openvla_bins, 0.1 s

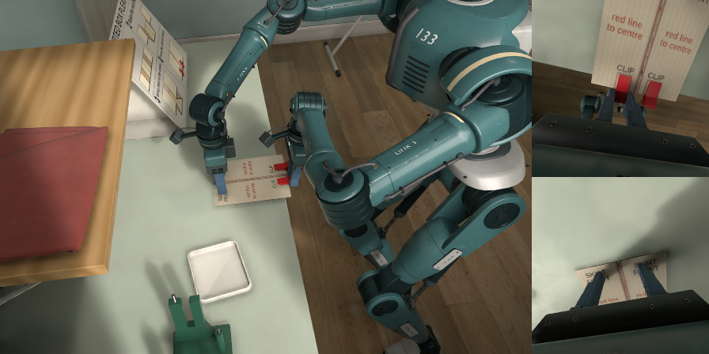R -108 6 1235, 9 72 69, -11 -68 72, 60. L 65 1 1225, -11 73 68, -13 -69 71, 20. Base. Camera 869, -4 -72 -69

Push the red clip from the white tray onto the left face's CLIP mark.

128 128 128 128 128 128 138 128 128 128 128 128 128 85 128 128 128
